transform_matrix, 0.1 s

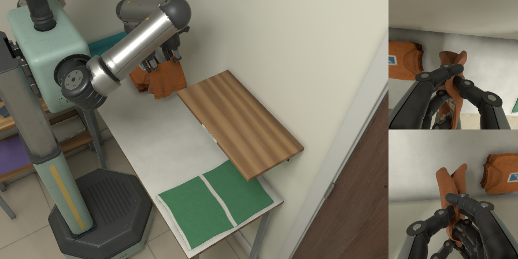R 415 17 1043, 25 0 -97, 0 100 0, 1, tips 0 -4 143, 23 -3 144, 0 14 148, -23 3 146. L 517 17 1042, 13 -1 -99, 1 -100 1, 4, tips 0 7 144, 23 6 143, 0 -14 147, -23 0 146. Base. Camera -76 -1093 2130, 33 53 -78, 85 -52 1
right matrix: -0.968 -0.004 0.252 0.415 -0.004 1.000 0.000 0.017 -0.252 -0.001 -0.968 1.043; gripper: 0.001; thumb: 0.000 -0.004 0.143; index: 0.023 -0.003 0.144; middle: 0.000 0.014 0.148; ring: -0.023 0.003 0.146
left matrix: 0.991 0.015 0.130 0.517 0.016 -1.000 -0.009 0.017 0.130 0.011 -0.991 1.042; gripper: 0.004; thumb: 0.000 0.007 0.144; index: 0.023 0.006 0.143; middle: 0.000 -0.014 0.147; ring: -0.023 0.000 0.146
base: 0.000 0.000 0.000

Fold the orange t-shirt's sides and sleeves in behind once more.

right matrix: -0.967 -0.004 0.253 0.414 -0.004 1.000 0.000 0.025 -0.253 -0.001 -0.967 1.044; gripper: 0.000; thumb: 0.000 0.005 0.138; middle: 0.000 0.003 0.144; ring: -0.023 -0.001 0.144
left matrix: 0.991 0.015 0.132 0.517 0.016 -1.000 -0.009 0.025 0.131 0.011 -0.991 1.042; gripper: 0.000; thumb: 0.000 -0.002 0.139; index: 0.023 0.007 0.143; middle: 0.000 -0.004 0.144; ring: -0.023 0.003 0.144
